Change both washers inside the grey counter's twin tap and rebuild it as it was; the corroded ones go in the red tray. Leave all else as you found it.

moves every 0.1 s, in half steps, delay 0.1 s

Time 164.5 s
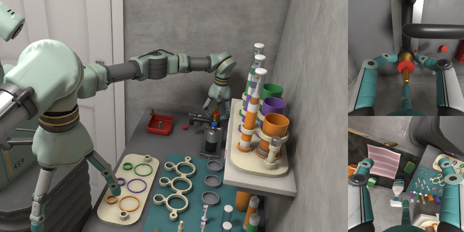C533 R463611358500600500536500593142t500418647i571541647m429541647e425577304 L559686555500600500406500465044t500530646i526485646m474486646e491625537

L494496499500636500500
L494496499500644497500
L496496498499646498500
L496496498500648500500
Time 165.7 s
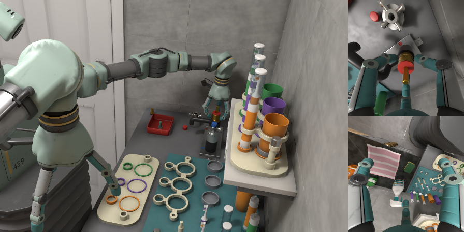C533 R463611358500600500536500593142t500418647i571541647m429541647e425577304 L559686555499600500537500593044t500530646i526485646m474486646e491623537

L496496498499648498500
L496496498500648500500
L496496498500648500500
L496496498502646499500
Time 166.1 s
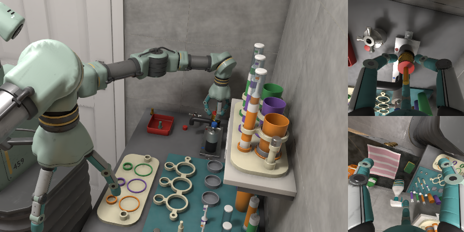C533 R463611358500600500536500593142t500418647i571541647m429541647e425577304 L559686555500600500592500540044t500530646i526485646m474486646e491623537

L496496498500646500500
L496496498500646500500
L494496499500648500500
L496496498499648498500t500497500i497502500m503501500
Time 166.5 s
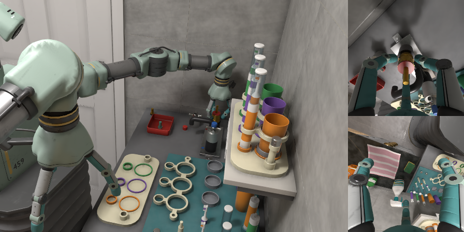C533 R463611358500600500536500593142t500418647i571541647m429541647e425577304 L559686555499600500593501464044t500530646i526485646m474486646e491622537

L496496498499648498500t500496500i496502500
L496496498500644500500i496502500
L496496498500626500500t500496500i496502500m503502500
L496496498500602500500t500496500i496502500m503502500
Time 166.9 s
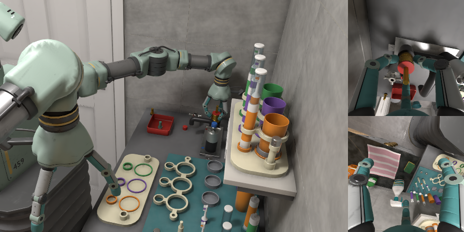C533 R463611358500600500536500593142t500418647i571541647m429541647e425577304 L559686555500600500542500409037t500526646i523487646m477487646e490621537

L496496498500566500500t500496500i496502500
Lt500501500i496502500m503502500
Lt500501500i499500500m500499500
L494496499500500500500t500492497i490506495m510505496
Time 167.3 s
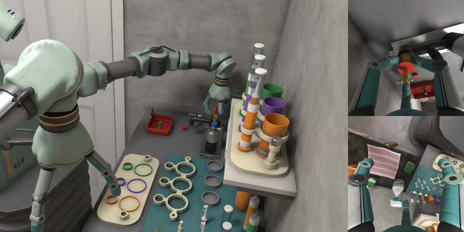C533 R463611358500600500536500593142t500418647i571541647m429541647e425577304 L559686555500600500507500400032t500524647i520488647m478488646e491621537

L496496498500474500500t500483493i481512489m519510490
L496496498500444500500i480512489m519510490
L496494498500408500500t500486494i481510490m517509492
L496494498500380500500
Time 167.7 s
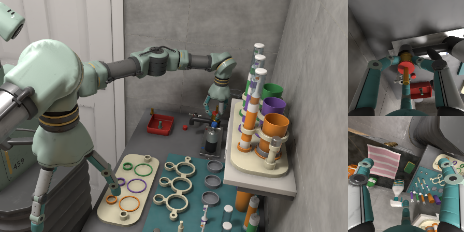C533 R463611358500600500536500593142t500418647i571541647m429541647e425577304 L559686555500600500521500402028t500522646i518489646m481489645e491621537

L496494498502362499500
L496494498502354499500
L496494498502352499500
L496494498500352500500
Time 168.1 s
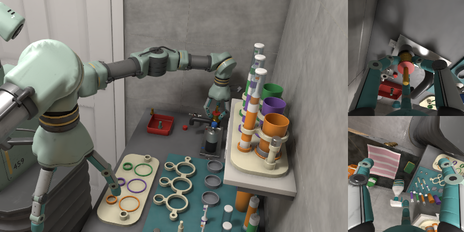C533 R463611358500600500536500593142t500418647i571541647m429541647e425577304 L559686555500600500579500439028t500522646i518489646m481489646e491622537

L496494498500350500500
L496494498500350500500
L496494498502350499500
L496494498502350499500
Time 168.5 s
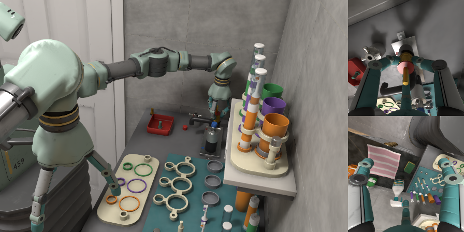C533 R463611358500600500536500593142t500418647i571541647m429541647e425577304 L559686555500600500599500513028t500522646i518489646m481489646e491622537

L496494498502350499500
L496494498500350500500
L496494498500350500500
L496494498500350500500t500486494m517509491
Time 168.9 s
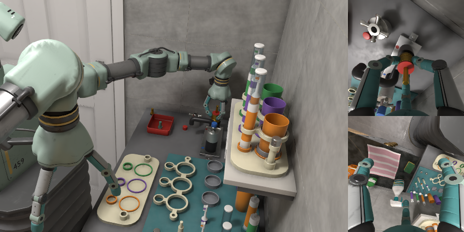C533 R463611358500600500536500593142t500418647i571541647m429541647e425577304 L559686555500600500560500580028t500522646i518489646m481489646e490623537

L495494496500350500500i481511489m518510490
L495494496500350500500t500485493i479512488m519510489
L495494496500350500500m520511489
L496494498500350500500t500484492i478512487
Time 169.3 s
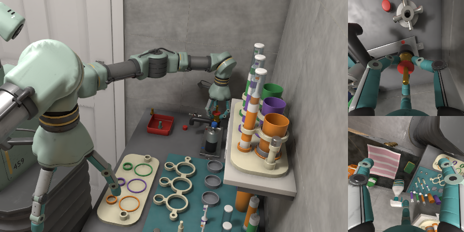C533 R464611358500600500536500593142t500418647i571541647m429541647e425577304 L559686555500600500486500599028t500522646i519489646m481489645e490624537

L496494498500350500500
L496494498500350500500
L495494496500350500500
L495494496500352500500
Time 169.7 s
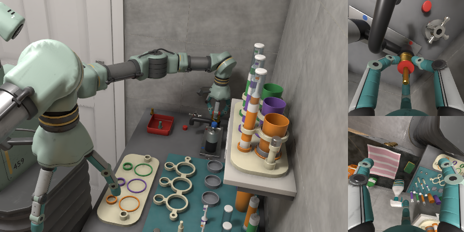C533 R463611358500600500536500593142t500418647i571541647m429541647e425577304 L559686555500600500420500559027t500522646i519489646m481489645e490624537

L496494498502352499500
L496494498502356499500t500488495i483509491m515508492
L496494498500378500500t500496499i494503498m505503498
L496494498500408500500t500501500i501500500m499500500
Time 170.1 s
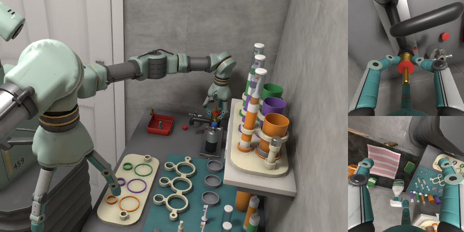C533 R463611358500600500536500593142t500418647i571541647m429541647e425577304 L559686555500600500401500486028t500522646i519489646m481489645e490625537

L496496498500446500500t500502500i502499500m498499500e509496491
L496496498500472500500t500503500i502498500m497498500
Lt500503500i503498500m497498500
Lt500505500i505497500m496497500
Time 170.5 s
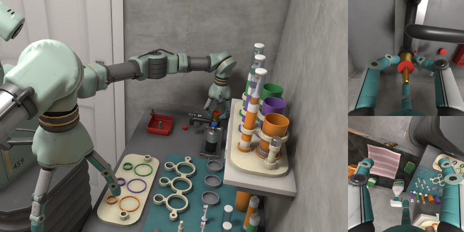C533 R463611358500600500536500593142t500418647i571541647m429541647e425577304 L559686555500600500410500456034t500525646i521488646m478488646e490625537

Lm497498501
hold
L496496498500506500500
L496496498500526500500m499500500
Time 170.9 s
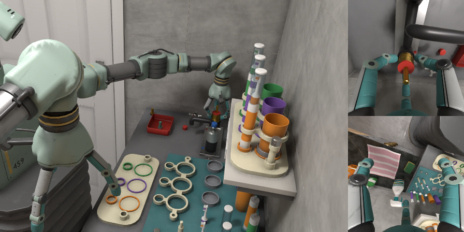C533 R463611358500600500536500593142t500418647i571541647m429541647e425577304 L559686555500600500411500455043t500530646i525485646m475485647e490625537

L496496498500554500500
L496496498500590500500
L496496498500618500500
L496496498500636500500
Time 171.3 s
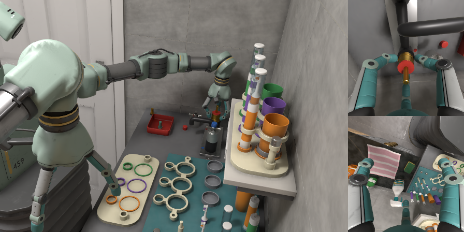C533 R463611358500600500536500593142t500418647i571541647m429541647e425577304 L559686555500600500401500483043t500530646i526485647m474486646e491625537

L496496498500644500500
L496496498500646500500
L495496496499648498500
L496496498499648498500
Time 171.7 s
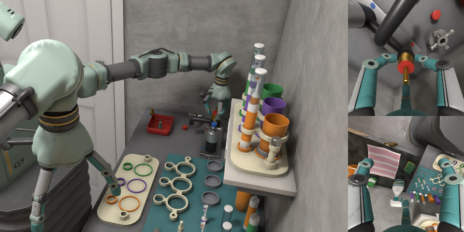C533 R463611358500600500536500593142t500418647i571541647m429541647e425577304 L559686555499600500416500555043t500530646i526485647m474486646e491624537

L494496499499648498500
L496496498500648500500
L496496498502648499500
L496496498500648500500
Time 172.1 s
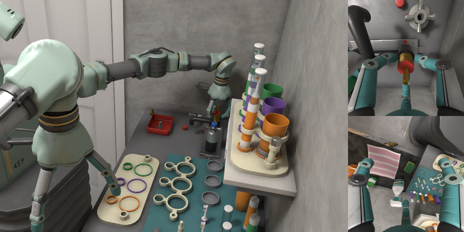C533 R463611358500600500536500593142t500418647i571541647m429541647e425577304 L559686555500600500479500598043t500530646i526485647m474486646e490623537

L496496498500648500500
L496496498500648500500
L496496498500648500500
L496496498500648500500
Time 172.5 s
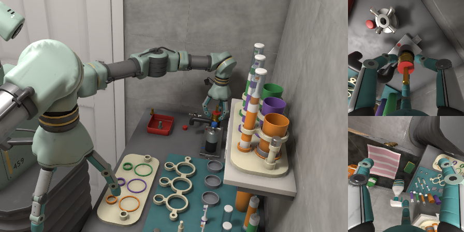C533 R463611358500600500536500593142t500418647i571541647m429541647e425577304 L559686555499600500554500584043t500530646i526485647m474486646e491622537

L496496498500648500500
L496496498499648498500
L495496496499648498500
L496496498499648498500
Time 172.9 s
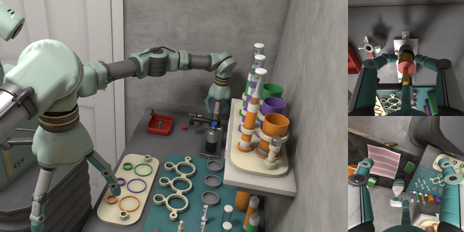C533 R463611358500600500536500593142t500418647i571541647m429541647e425577304 L559686555500600500598500521043t500530646i526485647m474486646e491622537

L496496498500648500500
L496496498500648500500
L496496498500648500500t500497500i497502500m504502500
L496496498500646500500t500496500i496502500
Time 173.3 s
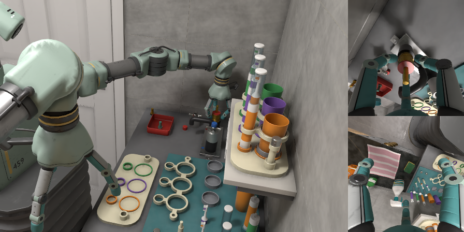C533 R463611358500600500536500593142t500418647i571541647m429541647e425577304 L559686555500600500584500446043t500530646i526485647m474486646e491621537

L494496499500644500500t500496500i496502500m504502500
L496496498499626498500t500496500i496502500m504502500
L496496498499602498500t500496500i496502500m504502500
L496496498500564500500t500496500i496502500m504502500
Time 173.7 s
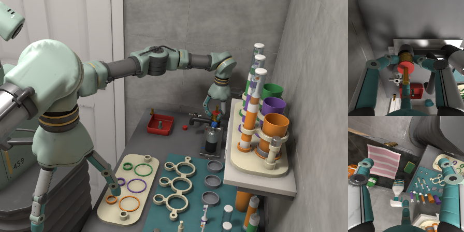C533 R463611358500600500536500593142t500418647i571541647m429541647e425577304 L559686555500600500534500406035t500525646i522487647m478488646e491621537

L496496498500534500500t500496500i496503500m500499500
Lt500497499i495504498m506503498
L496496498500500500500t500489495i486510492m516509492
L495496496500476500500t500485493i482513489m521512489
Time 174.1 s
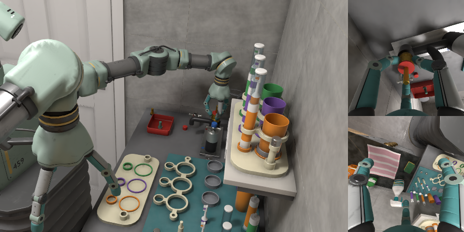C533 R463611358500600500536500593142t500418647i571541647m429541647e425577304 L559686555500600500506500400030t500523647i519488647m480489647e491621537

L495496496500446500500m519511489
L495494496502408499500m518511490
L496494498502380499500i483511490
L496494498502362499500m516512491
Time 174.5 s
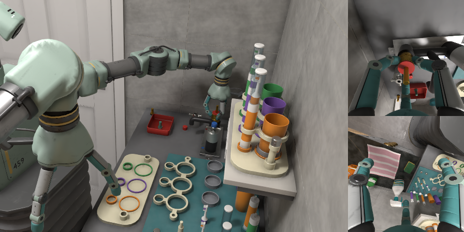C533 R463611358500600500536500593142t500418647i571541647m429541647e425577304 L559686555500600500534500406027t500522646i518489646m482489646e490621537

L496494498500356500500
L496494498500352500500
L498494497500352500500
L498494497502352499500
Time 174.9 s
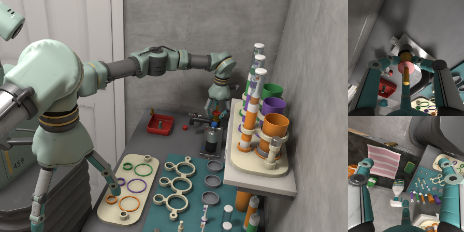C533 R463611358500600500536500593142t500418647i571541647m429541647e425577304 L559686555500600500589500455027t500522646i518489646m482489646e490621537

L496494498502352499500t500485493i482512490m518513490
L496494498502352499500t500483492i479514488m520514488
L496494498500350500500t500481490i477515485m523516485
L496494498500350500500t500480490i476516484
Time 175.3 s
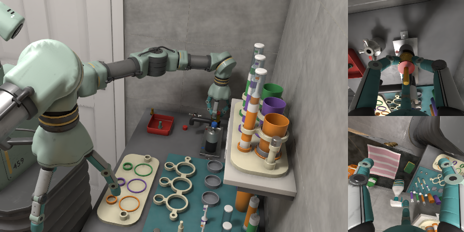C533 R463611358500600500536500593142t500418647i571541647m429541647e425577304 L559686555500600500598500522027t500522646i518489646m482489646e490622537

L496494498500350500500
L496494498500352500500
L496492498500352500500
L496492498500352500500
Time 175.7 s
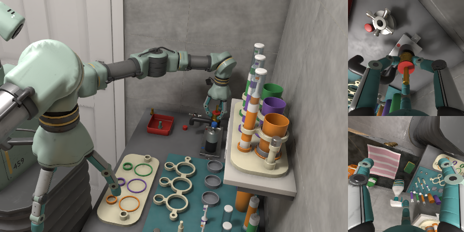C533 R463611358500600500536500593142t500418647i571541647m429541647e425577304 L559686555500600500545500589027t500522646i518489646m482489646e490623537

L496490498500350500500
L496490498500350500500
L496490498500350500500
L494488499502352499500
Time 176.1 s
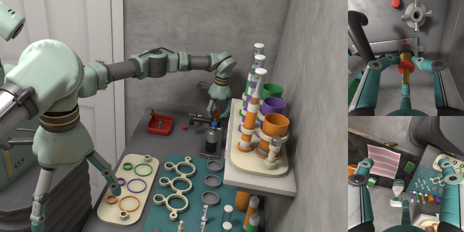C533 R464611358500600500536500593142t500418647i571541647m429541647e425577304 L559686555500600500469500595027t500522646i518489646m482489646e490623537

L494492499500354500500
L494494499500370500500
L496494498500390500500m523517485
L496494498500426500500
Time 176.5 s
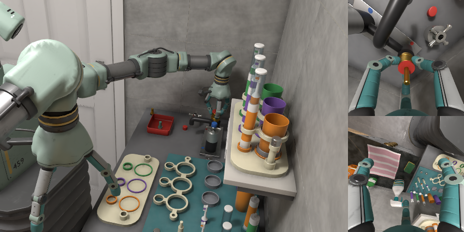C533 R463611358500600500536500593142t500418647i571541647m429541647e425577304 L559685555500600500412500548027t500522646i518489646m482489646e490624537

hold
hold
Li478517485
hold
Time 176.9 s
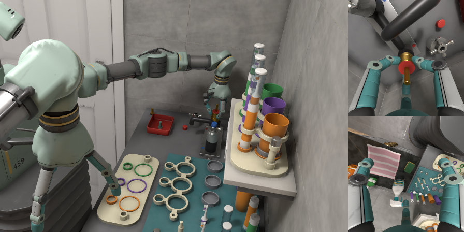C533 R463611358500600500536500593142t500418647i571541647m429541647e425577304 L559685555500600500403500526027t500522646i517489646m481490646e490624537

hold
L496476498
L495456496
L491428491500502500500
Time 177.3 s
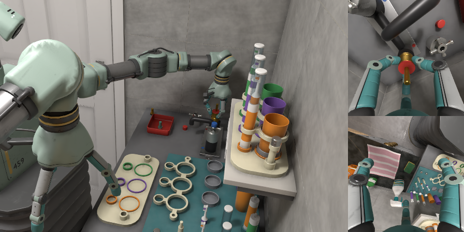C533 R463611358500600500536500593142t500418647i571541647m429541647e425577304 L559684555500600500403500525027t500522646i518489646m481490646e490624537

L484412485500504500500
L464406464500508500500
L444412444500512500500
L423432422500514500500
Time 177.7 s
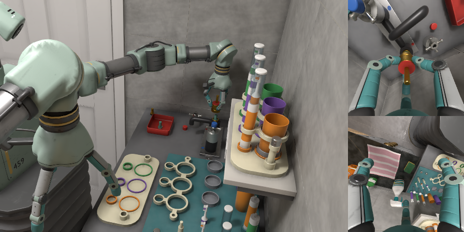C533 R464611358500600500536500593142t500418647i571541647m429541647e425577304 L557671552500600500404500528027t500522646i518489646m481490646e488619540

L410454410500514500500
L405488404500514500500
L405520404500514500500
L413558412498516501500
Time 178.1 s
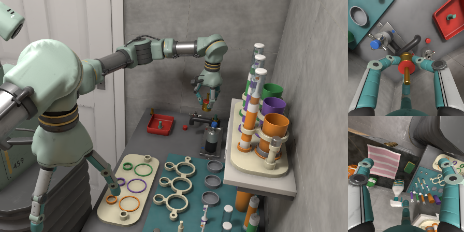C533 R463611358500600500536500593142t500418647i571541647m429541647e425577304 L544665539501600500406501535027t500522646i518489646m481490646e476618550

L426586423498516501500
L441608439498516501500
L454622454498514501500
L468628469498514501500
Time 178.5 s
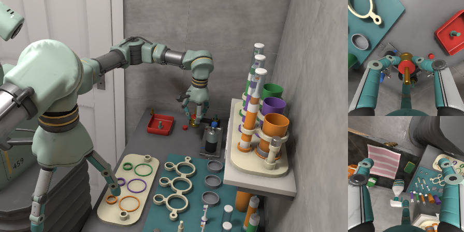C533 R463611358500600500536500593142t500418647i571541647m429541647e425577304 L534678528500600501410500543027t500522646i518489646m481490646e469620555

L477626479498514501500
L486604488t500479489i479518485m522517485
L492578493499508498500t500483492i482514489m518514489
L496544498t500493498i493506497m507506497
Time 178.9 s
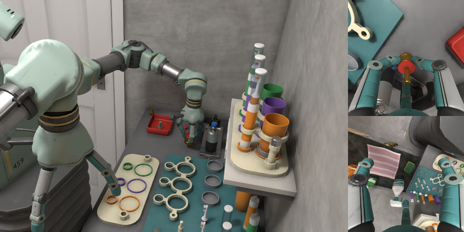C533 R464611358500600500536500593142t500418647i571541647m429541647e425577304 L530697524500600500413500549027t500522646i518490646m481490646e468623555

L497522500t500501500i500499500m500499500
Lt500502500i502499500m498499500
Lt500502500i502498500m498498500
Lt500503500i503498500m497498500
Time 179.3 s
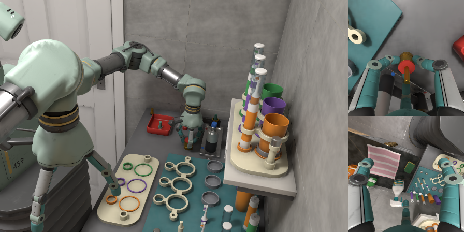C533 R463611358500600500536500593142t500418647i571541647m429541647e425577304 L530702524500600500413500550032t500525646i520488646m480489646e469624554

Lt500506500i506497500m494496500
Lt500504500m495497500
hold
hold
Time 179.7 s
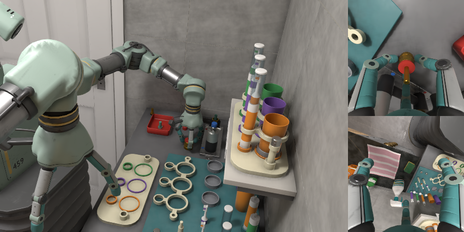C533 R463611358500600500536500593142t500418647i571541647m429541647e425577304 L530702524500600500413501550043t500530647i525485646m475486646e469624554

hold
hold
L498496501t500501500
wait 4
L496478498
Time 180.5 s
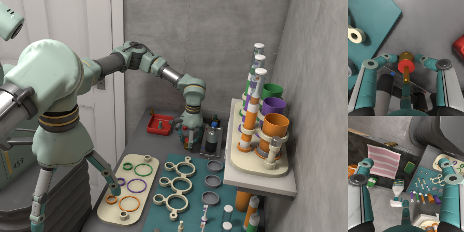C533 R463611358500600500536500593142t500418647i571541647m429541647e425577304 L531702525500600500413501550045t500531647i526485646m474485647e469624554

L496458498
L499436498
L497422500
L502402503
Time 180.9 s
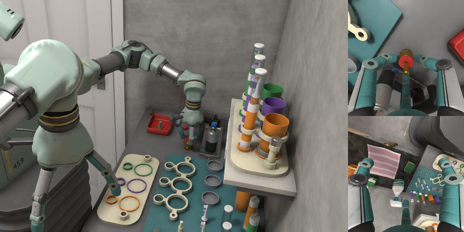C533 R463611358500600500536500593142t500418647i571541647m429541647e425577304 L531696525501600500413501550045t500531647i526485646m474485647e468623555

L507388510t500496500i497502500m504502500
L522380523t500491500i494504500m507503500
L538384542t500494498i493504498m507504498
L558406562t500498500i498501500m502501500
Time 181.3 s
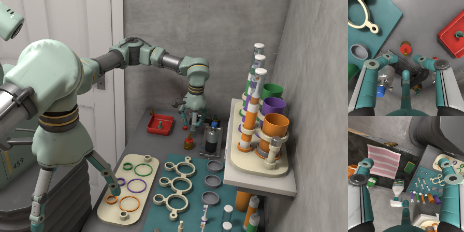C533 R463611358500600500536500593142t500418647i571541647m429541647e425577304 L533680527501600500413501550035t500525647i523487646m478487647e467621555

L572432578t500496500i497502500m504502500
L582466589t500497501i498501501m502501501
L587492592t500496501
L584516592t500495498i493504497m507504497
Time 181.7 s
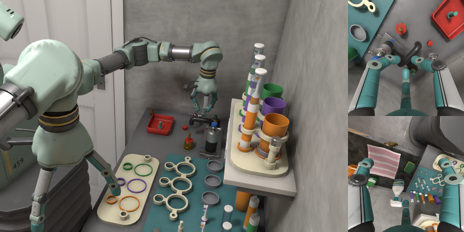C533 R463611358500600500536500593142t500418647i571541647m429541647e425577304 L544670539500600499413501550027t500521646i519489646m481489646e473620552

L581534587t500499500i499501500m501501500
L566544573
L547544555i502499502
L526534533
